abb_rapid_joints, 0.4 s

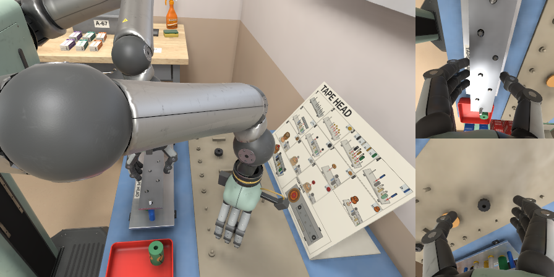R joints 110 24 -125 79 -66 22 -94, 624 -205 57, 1 0 -100, -53 -85 0, 103, tips 0 -62 145, 23 58 147, 0 58 147, -23 58 147. L joints 113 3 -108 106 -67 17 14, 418 -56 83, -1 -1 -100, 100 1 -1, 55, tips 0 37 145, 23 -35 147, 0 -35 147, -23 -35 147. Torso joints 712. Base. Camera 476 -539 583, 14 77 -63, 99 -12 7
T_ROB_R: MoveAbsJ [110.1,24.0,-125.3,79.3,-66.5,22.2,-93.8], vmax, fine, tool0;
T_ROB_R: g_MoveTo 103.1;
T_ROB_R: Set_thumb [0.0,-62.4,145.1];
T_ROB_R: Set_index [23.0,58.4,146.5];
T_ROB_R: Set_middle [0.0,58.3,146.7];
T_ROB_R: Set_ring [-23.0,57.8,146.7];
T_ROB_L: MoveAbsJ [112.9,2.6,-107.9,106.5,-66.5,17.4,14.4], vmax, fine, tool0;
T_ROB_L: g_MoveTo 55.1;
T_ROB_L: Set_thumb [0.0,37.5,145.2];
T_ROB_L: Set_index [23.0,-35.0,146.6];
T_ROB_L: Set_middle [0.0,-35.3,146.9];
T_ROB_L: Set_ring [-23.0,-35.5,146.7];
Set_torso [711.8];
Set_base [0.0,0.0,0.0];

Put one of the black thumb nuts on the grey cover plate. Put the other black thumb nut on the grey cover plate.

T_ROB_R: MoveAbsJ [109.3,24.1,-125.4,79.3,-65.8,21.5,-93.7], vmax, fine, tool0;
T_ROB_R: g_MoveTo 77.1;
T_ROB_R: Set_thumb [0.0,-51.3,145.2];
T_ROB_R: Set_index [23.0,40.5,146.6];
T_ROB_R: Set_middle [0.0,40.7,146.7];
T_ROB_R: Set_ring [-23.0,39.5,146.7];
T_ROB_L: MoveAbsJ [114.8,4.2,-105.3,106.3,-69.2,20.2,20.1], vmax, fine, tool0;
T_ROB_L: g_MoveTo 63.5;
T_ROB_L: Set_thumb [0.0,41.1,145.2];
T_ROB_L: Set_index [23.0,-40.0,146.7];
T_ROB_L: Set_middle [0.0,-40.3,146.9];
T_ROB_L: Set_ring [-23.0,-39.4,146.7];
Set_base [-0.1,0.1,0.0];
